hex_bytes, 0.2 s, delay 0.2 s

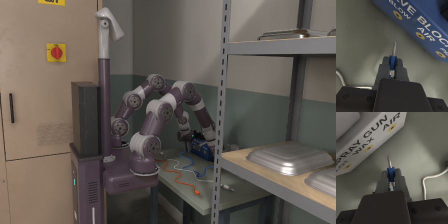R 291 544 1422, 34 94 1, 1 0 -100, 15. L 135 543 1687, 18 94 29, 85 0 -52, 15. Base. Camera 607, 0 18 98, 100 -2 0

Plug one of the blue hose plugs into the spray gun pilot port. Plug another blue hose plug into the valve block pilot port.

7C46C78018B47FD5CBFFF7CB95D7FA70B7F5A5EFFF800800800
